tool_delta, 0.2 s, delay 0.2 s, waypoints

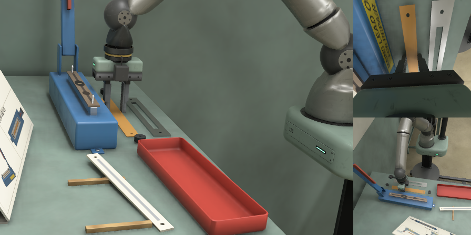R -111 408 1295, 0 100 0, 94 0 33, 29. Camera 422, 3 31 95, 100 -9 0

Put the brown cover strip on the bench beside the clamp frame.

R500500500500501501515
